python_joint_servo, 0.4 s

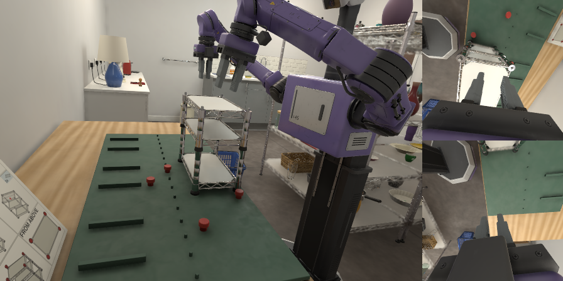R joints 143 60 65 99 -6 -141 3, 439 -311 323, -2 0 -100, 100 0 -2, 21. L joints 113 28 101 82 -30 -132 14, 528 92 336, 17 -7 -98, 98 -3 18, 36. Torso joints 672. Base. Camera 838 724 407, -39 -87 -32, -92 37 10
right.servo_j([2.497, 1.045, 1.139, 1.729, -0.109, -2.454, 0.045])
right.gripper.move(0.021)
left.servo_j([1.978, 0.484, 1.754, 1.428, -0.517, -2.305, 0.248])
left.gripper.move(0.036)
torso.move(0.672)
base.move(0.000, 0.000, 0.000)

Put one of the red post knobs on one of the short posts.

left.servo_j([1.713, 0.834, 1.890, 1.724, -0.550, -2.168, 0.043])
